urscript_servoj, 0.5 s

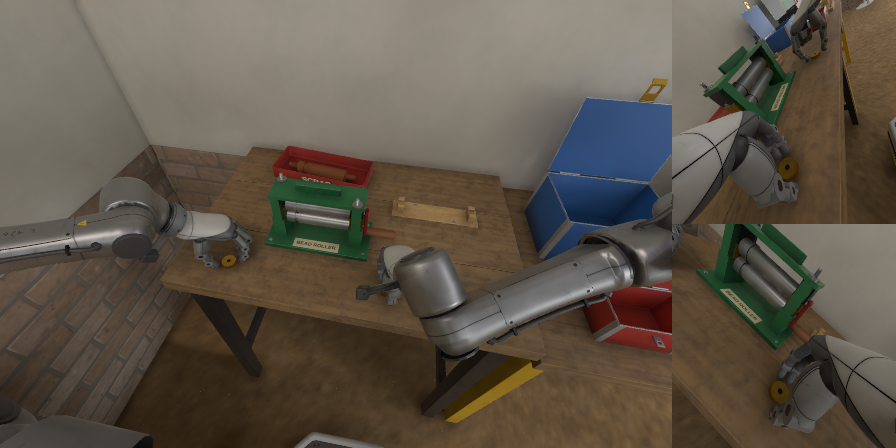R joints 72 42 -103 137 21 -86 112, 470 -40 19, 0 -1 -100, 99 17 0, 42, tips 14 22 134, 26 80 136, 7 80 135, -11 44 71. L joints 20 83 -43 131 71 -39 -1, 484 321 18, 0 0 -100, -59 80 0, 43, tips 14 -21 134, 25 -80 136, 7 -80 135, -11 -81 132. Torso joints 674. Base. Head 9 47. Camera 133 15 572, 66 11 -74, 16 -99 0
servoj([1.2513, 0.7378, -1.7978, 2.3936, 0.3613, -1.4968, 1.9624]) # right
rq_move(151) # right
set_thumb([0.014, 0.022, 0.134]) # right
set_index([0.026, 0.080, 0.136]) # right
set_middle([0.007, 0.080, 0.135]) # right
set_ring([-0.011, 0.044, 0.071]) # right
servoj([0.3577, 1.4523, -0.7552, 2.2819, 1.2346, -0.6800, -0.0261]) # left
rq_move(150) # left
set_thumb([0.014, -0.021, 0.134]) # left
set_index([0.025, -0.080, 0.136]) # left
set_middle([0.007, -0.080, 0.135]) # left
set_ring([-0.011, -0.081, 0.132]) # left
set_torso([0.674])
set_base([0.000, 0.000, 0.0000])
set_head([0.1636, 0.8282])

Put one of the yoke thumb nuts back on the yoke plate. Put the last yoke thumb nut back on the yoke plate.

servoj([1.2459, 0.7367, -1.7999, 2.3885, 0.3552, -1.4941, 1.9621]) # right
rq_move(228) # right
set_thumb([0.015, 0.026, 0.134]) # right
set_index([0.026, 0.071, 0.136]) # right
set_middle([0.007, 0.070, 0.136]) # right
set_ring([-0.011, 0.044, 0.070]) # right
servoj([0.3531, 1.4477, -0.7581, 2.2784, 1.2266, -0.6776, -0.0266]) # left
rq_move(229) # left
set_thumb([0.015, -0.027, 0.134]) # left
set_index([0.025, -0.069, 0.136]) # left
set_middle([0.007, -0.068, 0.135]) # left
set_ring([-0.011, -0.067, 0.132]) # left
